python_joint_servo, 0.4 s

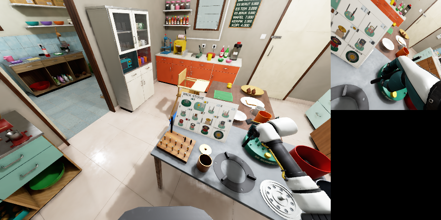R joints 11 50 98 32 -74 32, 480 -521 186, 0 0 -100, 90 -44 0, 8, tips 15 32 124, 24 55 125, 6 56 126, -10 43 56, -22 41 51. Torso joints 413. Base. Head -1 39. Camera 80 -7 727, 77 -1 -64, -2 -100 0
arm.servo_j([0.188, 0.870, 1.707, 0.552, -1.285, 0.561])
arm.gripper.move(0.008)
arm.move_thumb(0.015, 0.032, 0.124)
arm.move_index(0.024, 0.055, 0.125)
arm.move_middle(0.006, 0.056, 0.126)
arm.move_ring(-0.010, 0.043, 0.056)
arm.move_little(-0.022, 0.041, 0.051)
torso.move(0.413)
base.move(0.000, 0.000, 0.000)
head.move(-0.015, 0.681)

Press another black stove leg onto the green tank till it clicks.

arm.servo_j([0.046, 1.193, 1.563, 0.868, -1.036, 0.555])
arm.gripper.move(0.000)
arm.move_thumb(0.015, 0.044, 0.121)
arm.move_index(0.023, 0.050, 0.123)
arm.move_middle(0.006, 0.049, 0.123)
arm.move_little(-0.021, 0.041, 0.051)
